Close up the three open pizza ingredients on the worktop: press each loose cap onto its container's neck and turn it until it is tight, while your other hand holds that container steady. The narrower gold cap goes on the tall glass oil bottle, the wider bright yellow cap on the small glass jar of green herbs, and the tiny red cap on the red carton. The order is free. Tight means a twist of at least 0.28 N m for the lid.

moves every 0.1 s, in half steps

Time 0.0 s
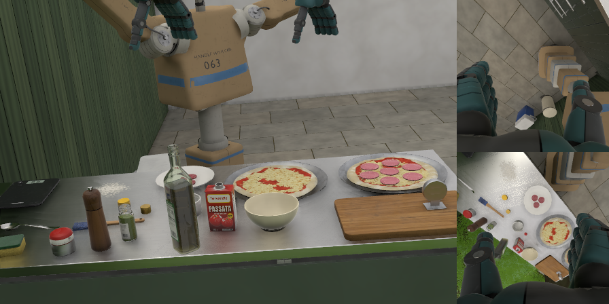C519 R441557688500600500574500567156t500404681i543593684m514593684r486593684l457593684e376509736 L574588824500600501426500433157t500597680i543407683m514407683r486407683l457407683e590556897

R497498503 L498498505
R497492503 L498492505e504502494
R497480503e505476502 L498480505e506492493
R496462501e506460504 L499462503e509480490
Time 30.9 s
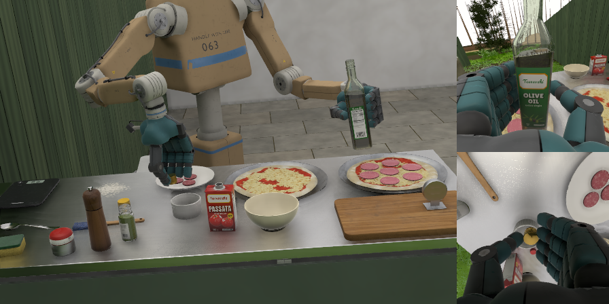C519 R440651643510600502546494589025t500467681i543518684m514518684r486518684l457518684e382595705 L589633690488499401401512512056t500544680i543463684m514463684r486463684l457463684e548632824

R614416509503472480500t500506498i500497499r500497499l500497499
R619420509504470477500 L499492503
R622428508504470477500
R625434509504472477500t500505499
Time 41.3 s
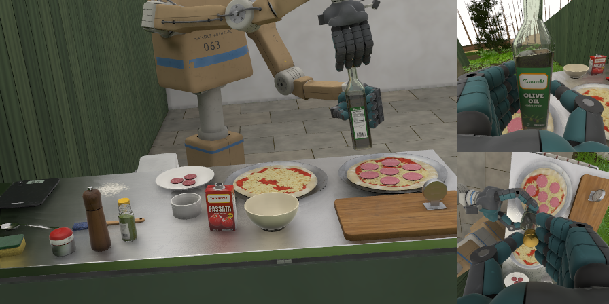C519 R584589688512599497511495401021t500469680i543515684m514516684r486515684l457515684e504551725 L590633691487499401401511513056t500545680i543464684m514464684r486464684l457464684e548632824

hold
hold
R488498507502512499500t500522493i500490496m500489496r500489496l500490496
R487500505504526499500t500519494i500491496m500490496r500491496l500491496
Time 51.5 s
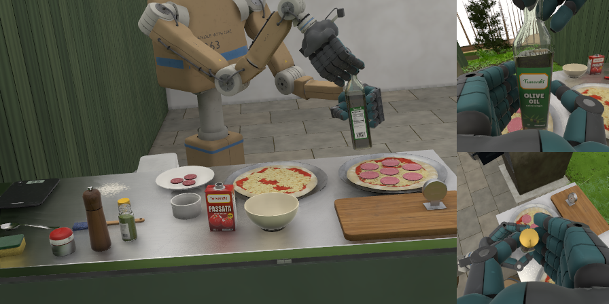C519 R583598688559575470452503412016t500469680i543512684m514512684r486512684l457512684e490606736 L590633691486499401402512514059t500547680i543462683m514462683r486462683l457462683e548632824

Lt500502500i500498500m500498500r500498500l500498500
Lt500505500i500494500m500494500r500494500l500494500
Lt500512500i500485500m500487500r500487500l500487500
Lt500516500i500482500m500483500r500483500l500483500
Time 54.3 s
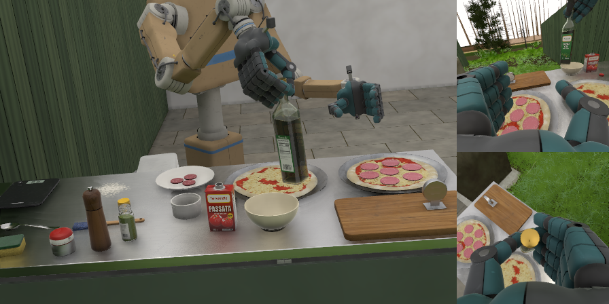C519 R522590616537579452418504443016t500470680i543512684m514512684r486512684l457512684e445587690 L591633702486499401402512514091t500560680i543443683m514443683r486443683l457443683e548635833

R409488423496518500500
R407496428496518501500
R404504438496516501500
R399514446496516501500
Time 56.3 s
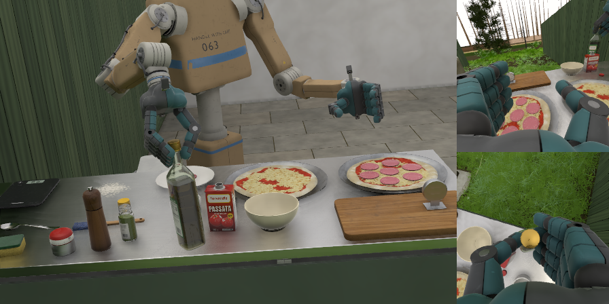C519 R451615586513582444403499477016t500470680i543512684m514512684r486512684l457512684e401586692 L591633702486499401402512514091t500560680i543443683m514443683r486443683l457443683e548635833

hold
hold
R502490506
R505490507 L502496506
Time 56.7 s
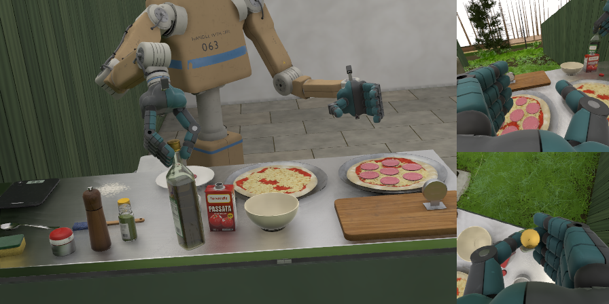C519 R451615586513582444403499477016t500470680i543512684m514512684r486512684l457512684e402586692 L591633702486499401402512514091t500560680i543443683m514443683r486443683l457443683e548635833

R503490507 L503496507
L502496506
R498490507
hold
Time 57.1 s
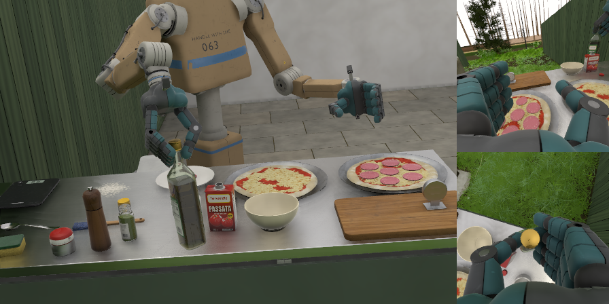C519 R451615586513582444403499477016t500470680i543512684m514512684r486512684l457512684e402586692 L591633702486499401402512514091t500560680i543443683m514443683r486443683l457443683e549635834

R498492507501500497500
R498494507
R498498507
R498500507
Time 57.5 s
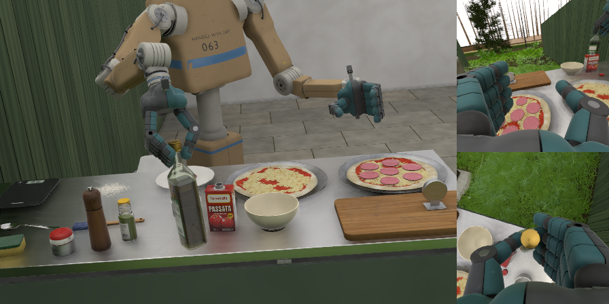C519 R451615586514582445403500477016t500470680i543512684m514512684r486512684l457512684e401586692 L591633702486499401402512514091t500560680i543443683m514443683r486443683l457443683e549635833

R498500507
R498500507
R498502507500502500500
R500492504500500500500
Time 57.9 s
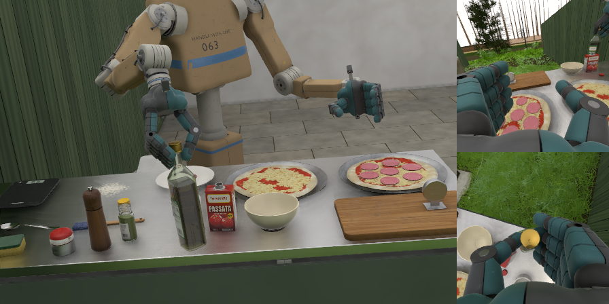C519 R451616587513582444403500477016t500470680i543512684m514512684r486512684l457512684e401587692 L591633702486499401402512514091t500560680i543443683m514443683r486443683l457443683e549635833

hold
R499492503
hold
hold
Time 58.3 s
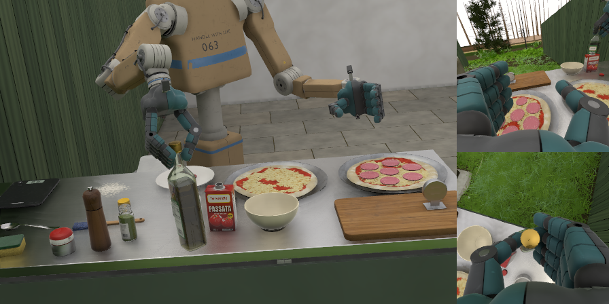C519 R451616586513582445403500476016t500470680i543512684m514512684r486512684l457512684e401587692 L591633702486499401402512514091t500560680i543443683m514443683r486443683l457443683e549635833

hold
R500490504500502500500
R500488504
R498486505
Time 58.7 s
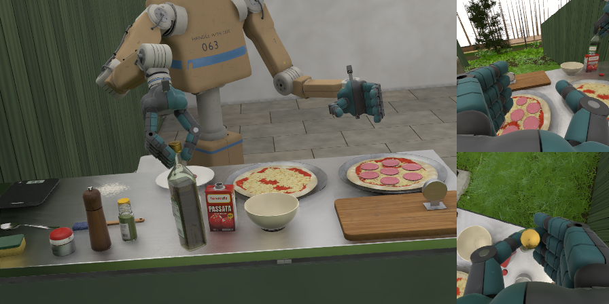C519 R451616586513583445403500477016t500470680i543512684m514512684r486512684l457512684e402587692 L591633702486499401402512514091t500560680i543443683m514443683r486443683l457443683e549635833

R493484505499500503500
R491484505498500505500
R492486507498500507500
R494488507
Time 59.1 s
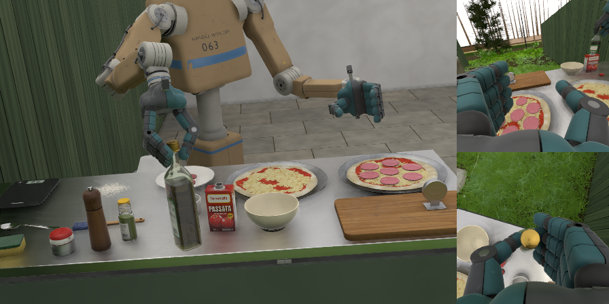C519 R449615586510583445403496477016t500470680i543512684m514512684r486512684l457512684e402586692 L591633702486499401402512514091t500560680i543443683m514443683r486443683l457443683e549635834

R496490506499500503500
Rt500526491r500486494
R498490505500500500500
hold
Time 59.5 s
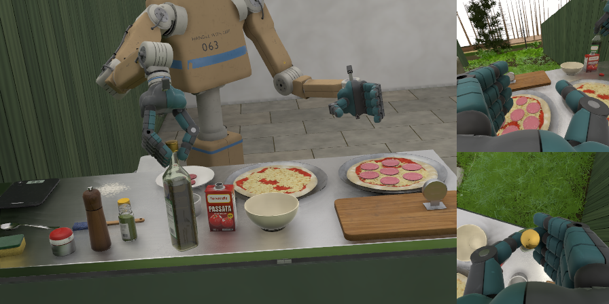C519 R449615586508583445403495477016t500470680i543512684m514512684r486512684l457512684e402586692 L591633702486499401402512514091t500560680i543443683m514443683r486443683l457443683e549635833

hold
hold
R500494506
R500498506
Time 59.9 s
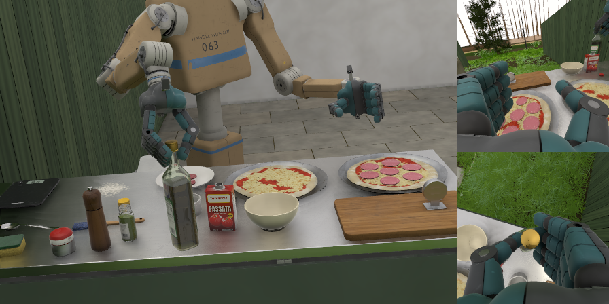C519 R449615586508583445403495477016t500470680i543512684m514512684r486512684l457512684e402586692 L591633702486499401402512514091t500560680i543443683m514443683r486443683l457443683e549635833

R498502507
R498502505
R498492507
hold
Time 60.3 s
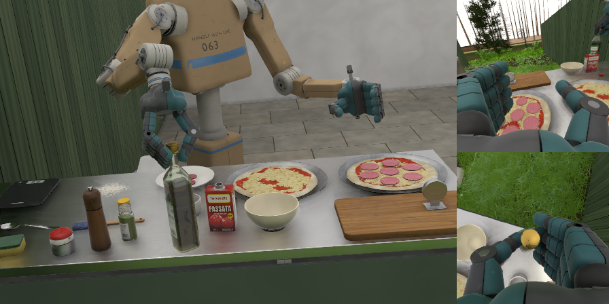C519 R449616586509583444403495477016t500470680i543512684m514512684r486512684l457512684e402587692 L591633702486499401402512514091t500560680i543443683m514443683r486443683l457443683e549635833

hold
hold
hold
hold
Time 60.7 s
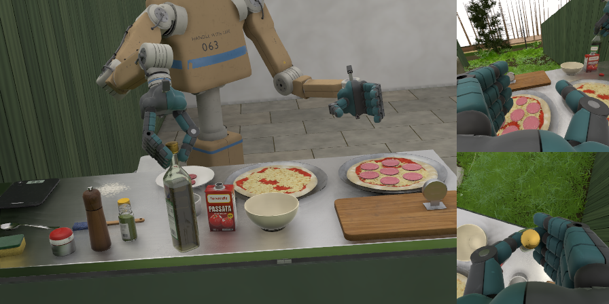C519 R449616586509583445403495477016t500470680i543512684m514512684r486512684l457512684e402587692 L591633702486499401402512514091t500560680i543443683m514443683r486443683l457443683e549635833

R498490505t500522493i500490496m500488495r500488495l500490496
R498494505t500509497i500496498m500495498r500495498l500496498
R500494504t500499500i500501500m500501500r500501500l500501500
Rt500499500
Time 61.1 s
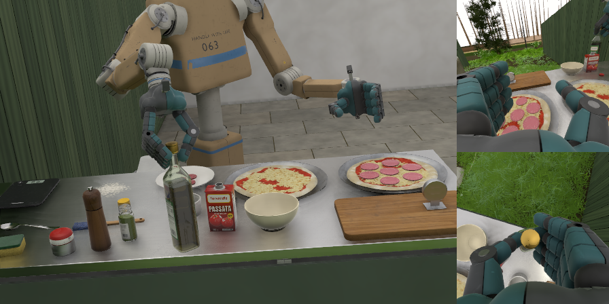C519 R449616586509583445403495477018t500468680i543512684m514512684r486512684l457512684e402587692 L591633702486499401402512514091t500560680i543443683m514443683r486443683l457443683e549635833

Rt500499500i500502500m500502500r500502500l500502500
Rt500499500i500502500m500502500r500502500l500502500
Rt500496500i500505500m500505500r500505500l500505500
R498494505t500489500i500515500m500515500r500517500l500515500
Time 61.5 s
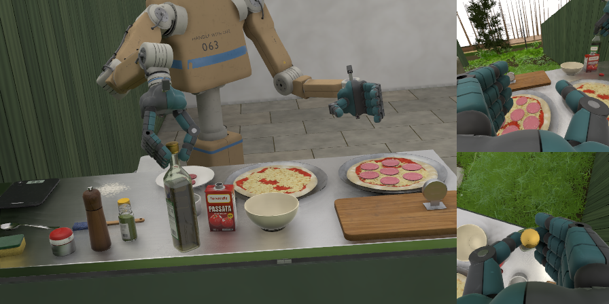C519 R449616586509583445403495477023t500466680i543515684m514515684r486515684l457515684e402587692 L591633702486499401402512514091t500560680i543443683m514443683r486443683l457443683e549635833

R497492510t500481500i500520500m500520500r500521500l500520500
R496490517t500474500i500517500m500517500l500517500
R496484529i500520500m500520500r500520500l500520500
R498482541498504501500t500481500i500522500m500522500r500522500l500522500
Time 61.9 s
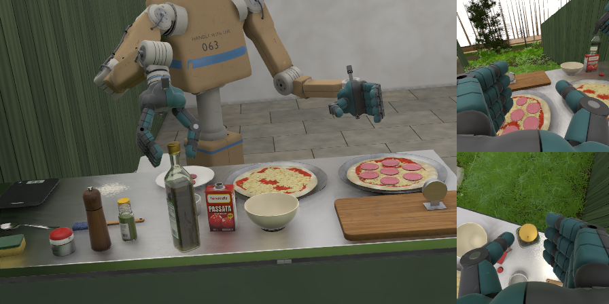C519 R449614589509583445403495477066t500445680i543537684m514537684r486537684l457537684e399586693 L591633702486499401402512514091t500560680i543443683m514443683r486443683l457443683e549635833

R506494557494510500500t500483500i500523499m500523499r500523499l500523499
R521514569489516498500t500485500i500518499m500518499r500518499l500518499
R542540574485520495500t500491499
R562562575481522494500t500497500
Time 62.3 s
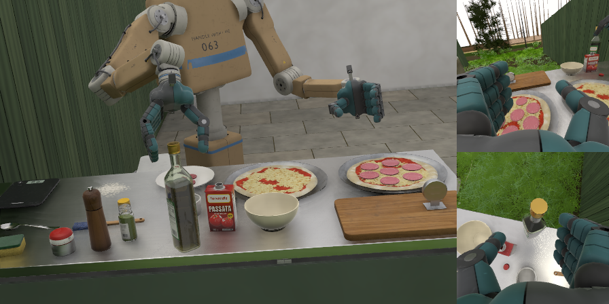C519 R453618602503578437401495488105t500430681i543560683m514560683r486560683l457560683e395595698 L591633702486499401402512514091t500560680i543443683m514443683r486443683l457443683e549635833

R577578569481522494500t500501500
R585582562481518494500t500503500
R581576551483514496500t500504500i500501500m500501500r500501500l500501500
R567566543485512495500t500504500
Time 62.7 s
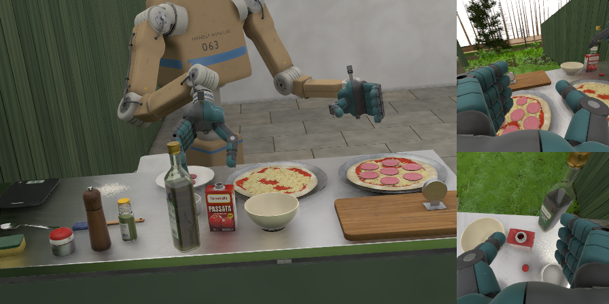C519 R471635615497568427400498503106t500431680i543562683m514562683r486562683l457562683e413621713 L591633702486499401402512514091t500560680i543443683m514443683r486443683l457443683e549635833

R545546530490508497500
R529528519493504498500
R514512510t500502500
hold
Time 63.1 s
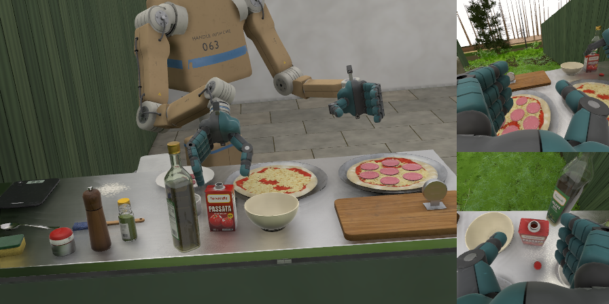C519 R478644619494564423400499507104t500433680i543562683m514562683r486562683l457562683e422629722 L591633702486499401402512514091t500560680i543443683m514443683r486443683l457443683e548635833

hold
hold
hold
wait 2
R498496501
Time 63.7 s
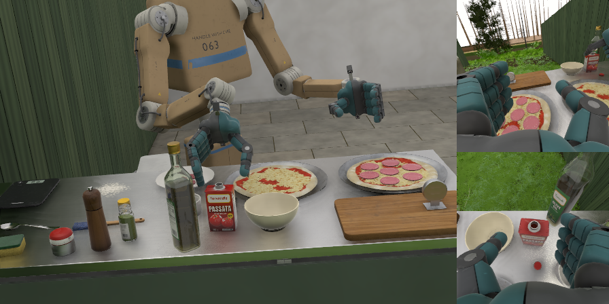C519 R478644619495564424400499506103t500434680i543562683m514562683r486562683l457562683e422629721 L591633702486499401402512514091t500560680i543443683m514443683r486443683l457443683e549635833

hold
hold
hold
R502500499500502500500t500503500i500497500m500497500r500497500l500497500
R502506493500504500500t500505500i500495500m500495500r500495500l500495500
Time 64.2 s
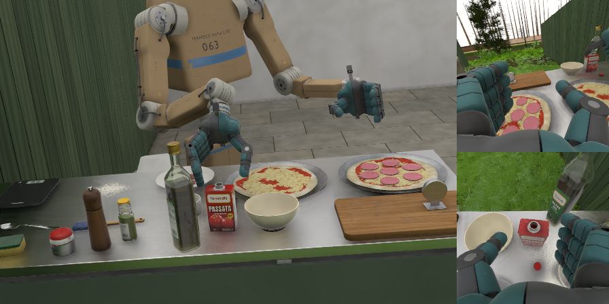C519 R478644618494564424400499507102t500434680i543562683m514562683r486562683l457562683e422629721 L591633702486499401402512514091t500560680i543443683m514443683r486443683l457443683e549635833

R501516485499506498500t500505500i500495500m500495500r500495500l500495500
R499524479499508498500t500505500i500495500m500495500r500495500l500495500
R497528475500508500500t500505500i500495500m500495500r500495500l500495500
R500524477498508501500t500505500i500495500m500495500r500495500l500495500
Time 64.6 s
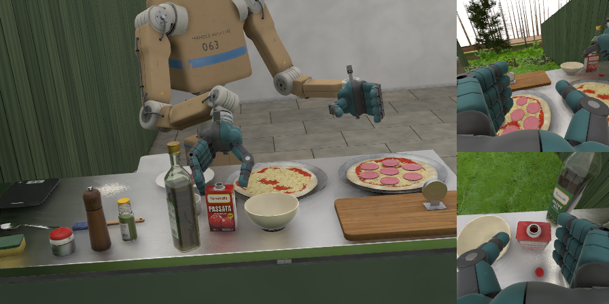C519 R478650613490564424401500513091t500439680i543556683m514556683r486556683l457556683e426628720 L591633702486499401402512514091t500560680i543443683m514443683r486443683l457443683e548635833

R501516485498506501500t500505500i500495500m500495500r500495500l500495500
R499510492499504498500t500505500i500495500m500495500r500495500l500495500
Rt500505500i500495500m500495500r500495500l500495500
Rt500505500i500495500m500495500r500495500l500495500
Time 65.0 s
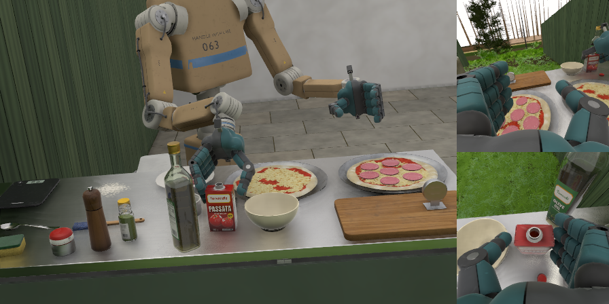C519 R477653610488564424401501516081t500444680i543550683m514550683r486550683l457550683e428627719 L591633702486499401402512514091t500560680i543443683m514443683r486443683l457443683e548635833

Rt500505500i500495500m500495500r500495500l500495500
R501496504t500505500i500495500m500495500r500501500l500495500
Rt500505500i500495500m500500501r500502500l500495500
Rt500505500i500495500m500501500l500495500
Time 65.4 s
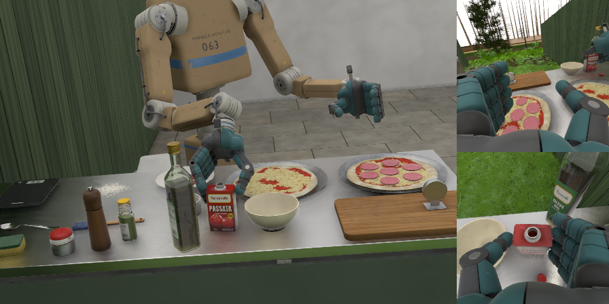C519 R477653610488564424401501516073t500448680i543547683m514547683r486547683l457547683e428627719 L591633702486499401402512514091t500560680i543443683m514443683r486443683l457443683e549635833

Rt500505500
Rt500500501
Rt500499500
hold
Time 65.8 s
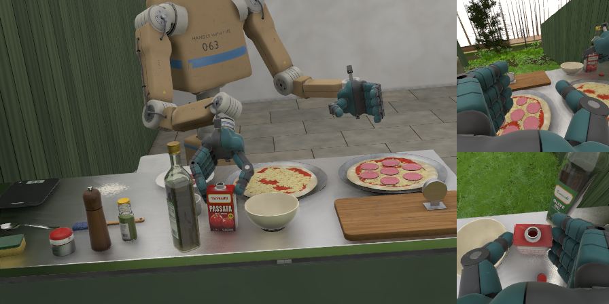C519 R478653610488564424401501516071t500449681i543547684m514547684r486547684l457547684e428627719 L591633702486499401402512514091t500560680i543443683m514443683r486443683l457443683e549635833

hold
Rt500502500i500499500m500499500r500499500l500499500
Rt500507499i500497500m500497500r500497500l500497500
Rt500511499i500496500m500496500r500496500l500496500
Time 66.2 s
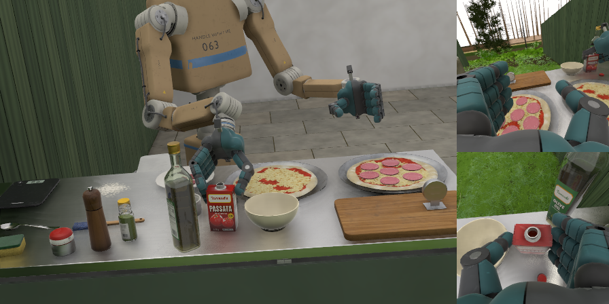C519 R478653610488564424401501516071t500450680i543546684m514546684r486546684l457546684e428627719 L591633702486499401402512514091t500560680i543443683m514443683r486443683l457443683e549635833

Rt500511498i500495499m500495499r500495499l500495499
Rt500511498i500494499m500494499r500494499l500494499
Rm500493499r500493499
Rt500510499
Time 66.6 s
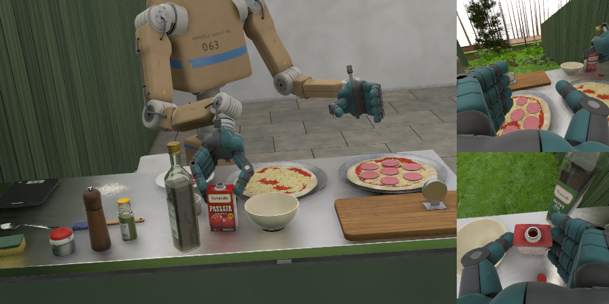C519 R478653610488564424401501516067t500452680i543545683m514545683r486545683l457545683e428627719 L591633702486499401402512514091t500560680i543443683m514443683r486443683l457443683e549635833

L499498503t500497500i500503500m500503500r500503500l500503500
R501488504 L496506500500502500500t500495500i500505500m500505500r500505500l500505500
R503482507501498502500 L492516496502504499500t500495500i500505500m500505500r500505500l500505500
R506472517501494504500 L486534490506508498500t500495500i500505500m500505500r500505500l500505500
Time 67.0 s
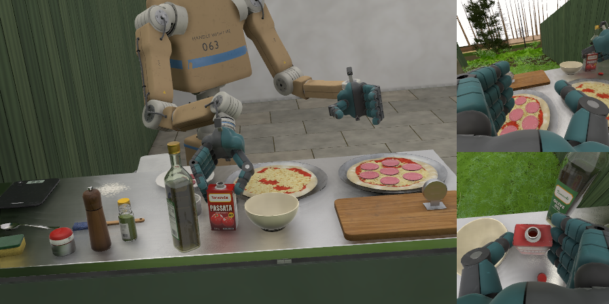C519 R478653610488564424401500516067t500452680i543545683m514545683r486545683l457545683e428627719 L591635701485499401402512515086t500558680i543446683m514446683r486446683l457446683e549635832

R511466530504488505500 L480550486506512498500i500501500m500501500r500501500l500501500
R522458543506482504500 L479556484506514498500t500487499i500505500m500505500r500505500l500505500
R533456554507476506500 L479554484507512497500t500497500i500501500m500501500r500501500l500501500
R547458568508468505500 L483538489506508498500t500489499i500506500m500506500r500506500l500506500
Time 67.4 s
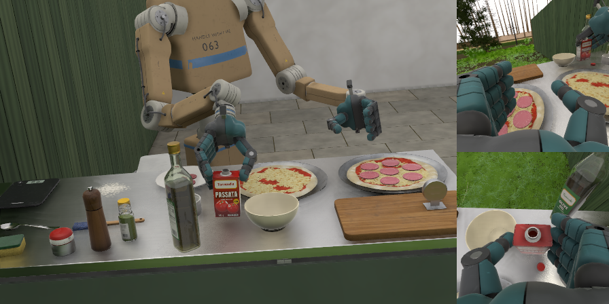C519 R482646617494567426400497505067t500452680i543545683m514545683r486545683l457545683e427628720 L586646697476503403404513524075t500551680i543450684m514450684r486450684l457450684e551632826

R558460576508464504500 L489524493504506499500t500503500i500499500m500499500r500499500l500499500
R572464580503460501500 L496508500i500499500m500499500r500499500l500499500
R585472579502458499500
R592478575500458496500 L500498504502500499500
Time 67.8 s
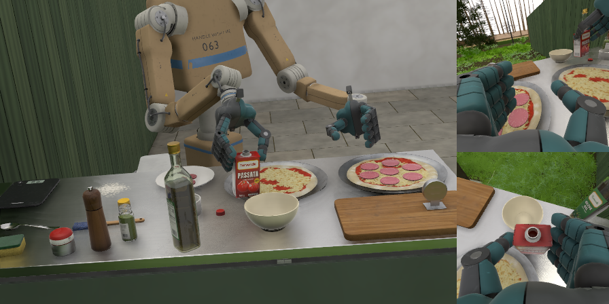C519 R498639635515569430404494473067t500452680i543545683m514545683r486545683l457545683e430632726 L584651696473505404405513528075t500551680i543451684m514451684r486451684l457451684e551631823

R598480568497458493500
R601484565496460489500
R602484562498460488500
R603484564498460490500
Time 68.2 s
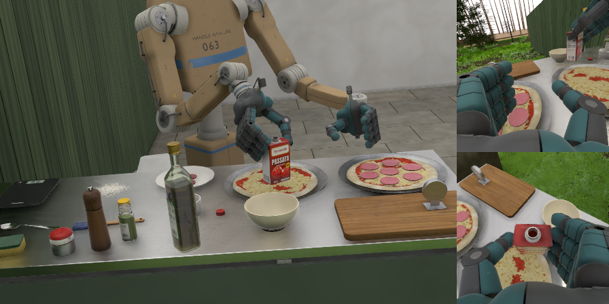C519 R520636648540566437416499446067t500452680i543545683m514545683r486545683l457545683e438635734 L584652695473506404405513528076t500552680i543451684m514451684r486451684l457451684e551630823

R603482564497458491500
R603484564497458493500
R603484564499456492500
R602484562499456492500
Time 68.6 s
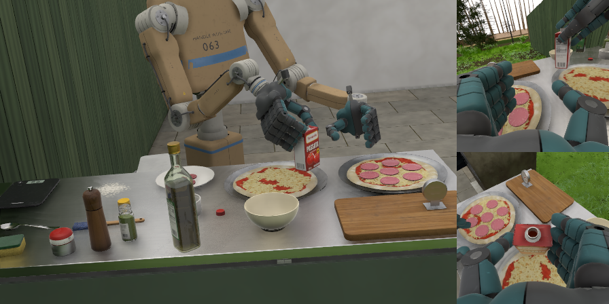C519 R543634661561563451436502423067t500452680i543545683m514545683r486545683l457545683e448635739 L585652696473506404405513528076t500553680i543451684m514451684r486451684l457451684e551631823

R601486560501458491500
R594484557500462489500
R583486550500466487500
R567488543500472489500
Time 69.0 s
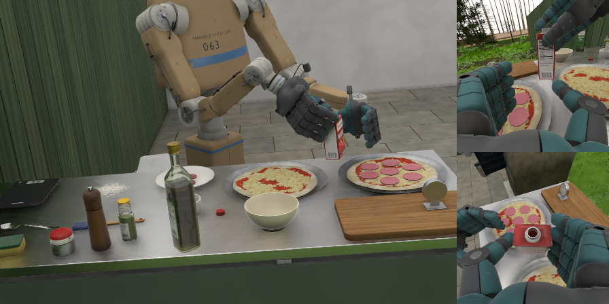C519 R565632673576558471461505408067t500452680i543545683m514545683r486545683l457545683e457632740 L585652696473506404405513528076t500553680i543451684m514451684r486451684l457451684e551631823

R553488534500480489500
R537490525501486491500
R523492517500490494500
R510492509
